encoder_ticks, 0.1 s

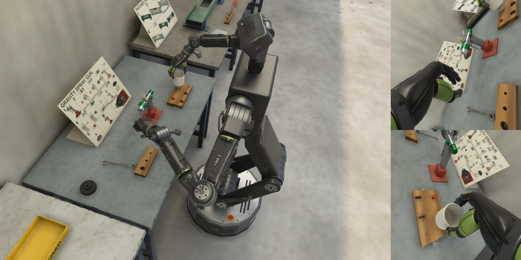R joints 27 65 -33 103 81 -58 -22, 458 -309 897, -1 0 -100, 71 70 -1, 63, tips 15 8 124, 24 87 125, 6 86 125, -10 42 57, -22 42 51. L joints 9 65 -16 127 58 -42 -15, 453 240 971, 46 -1 -89, -56 77 -30, 18, tips 15 -30 124, 24 -64 125, 6 -63 125, -10 -40 66, -21 -39 60. Torso joints 455. Base. Camera 19 1005 2042, 14 -62 -77, -96 -29 6
2359,2785,1670,3220,2968,1393,1792,63,15,8,124,24,87,125,6,86,125,-10,42,57,-22,42,51,2145,2786,1868,3489,2708,1568,1878,18,15,-30,124,24,-64,125,6,-63,125,-10,-40,66,-21,-39,60,455,0,0,2048

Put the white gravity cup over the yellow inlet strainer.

2418,2762,1667,3235,2972,1330,1805,48,16,27,123,23,77,125,6,77,124,-10,43,56,-21,41,51,2146,2785,1867,3488,2708,1567,1877,18,15,-30,124,24,-64,125,6,-63,125,-10,-40,65,-21,-39,60,455,0,0,2048
